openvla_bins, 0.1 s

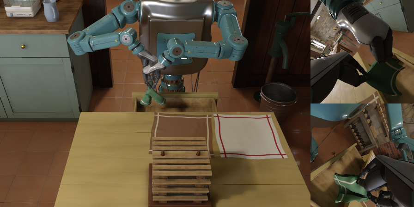R -17 -127 1534, 0 94 34, 100 0 0, 0, tips 15 39 123, 16 55 123, 7 45 63. L -17 -81 1477, 0 85 53, 100 0 0, 0, tips 16 -39 123, 17 -53 124, 7 -45 63. Base. Camera 1779, 0 -78 -62

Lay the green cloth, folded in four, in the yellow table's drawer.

125 135 134 128 130 129 0 128 128 128 128 128 128 128 128 128 125 136 134 128 128 128 0 128 128 128 128 128 128 128 128 128 128 128 128
